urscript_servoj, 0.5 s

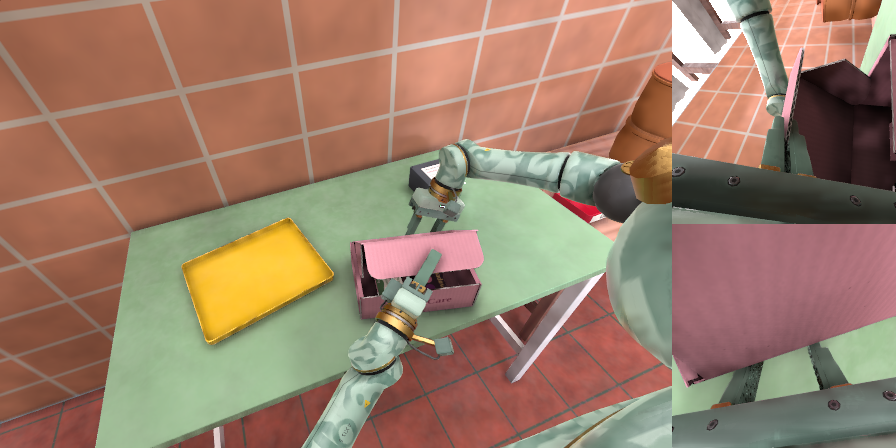R joints 97 17 -103 49 -84 83 8, 634 -106 833, -9 38 -92, 15 92 36, 50. L joints 22 19 -45 114 -28 1 -55, 478 -46 951, 59 -75 30, 37 -8 -93, 2. Torso joints 247. Base. Camera 137 197 1420, 72 -14 -68, -26 -96 -7
servoj([1.6906, 0.2973, -1.8018, 0.8474, -1.4736, 1.4506, 0.1414]) # right
rq_move(140) # right
servoj([0.3912, 0.3352, -0.7881, 1.9884, -0.4857, 0.0251, -0.9531]) # left
rq_move(249) # left
set_torso([0.247])
set_base([0.000, 0.000, 0.0000])

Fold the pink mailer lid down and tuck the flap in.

servoj([1.6903, 0.2955, -1.8025, 0.8441, -1.4727, 1.4546, 0.1358]) # right
servoj([0.3611, 0.2338, -0.6929, 1.8649, -0.5916, 0.2646, -1.1004]) # left
rq_move(255) # left
